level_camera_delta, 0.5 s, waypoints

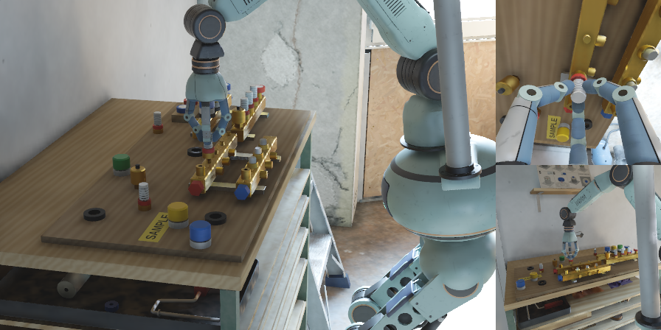R -90 578 1627, 0 100 0, 86 0 -51, 13, tips 0 -14 145, 13 7 145, -12 7 145. Base. Camera 700, 0 37 93, 100 0 0

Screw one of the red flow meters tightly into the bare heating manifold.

R500512500500500500487t500517491i478486484m521488486 B499500500
